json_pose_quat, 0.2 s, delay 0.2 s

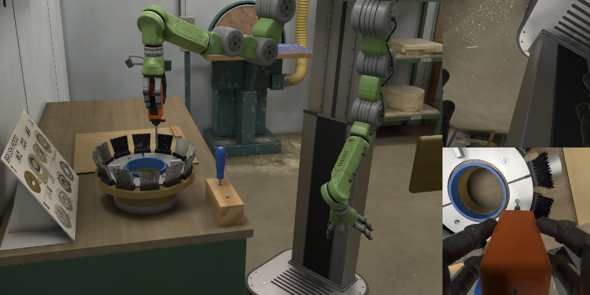R 612 -237 1143, 1 1 -100, -75 -66 -1, 35, tips 18 -24 146, 18 26 146, -18 25 145, -18 -25 146. L 88 215 643, -53 0 -85, 36 -90 -23, 126, tips 18 74 147, 18 -74 147, -18 -74 147, -18 74 147. Base. Camera 1497 944 1577, -66 -65 -37, -71 70 2
{"right": {"position": [0.612, -0.237, 1.143], "rotation": [0.004, -0.910, 0.414, -0.002], "gripper": 0.035, "thumb": [0.018, -0.024, 0.146], "index": [0.018, 0.026, 0.146], "middle": [-0.018, 0.025, 0.145], "ring": [-0.018, -0.025, 0.146]}, "left": {"position": [0.088, 0.215, 0.643], "rotation": [0.063, -0.937, -0.212, 0.269], "gripper": 0.126, "thumb": [0.018, 0.074, 0.147], "index": [0.018, -0.074, 0.147], "middle": [-0.018, -0.074, 0.147], "ring": [-0.018, 0.074, 0.147]}, "base": [0.000, 0.000, 0.000]}

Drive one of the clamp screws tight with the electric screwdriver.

{"right": {"position": [0.611, -0.237, 1.139], "gripper": 0.020, "thumb": [0.018, 0.009, 0.130], "index": [0.018, -0.019, 0.121], "middle": [-0.018, -0.019, 0.122], "ring": [-0.017, 0.018, 0.123]}}
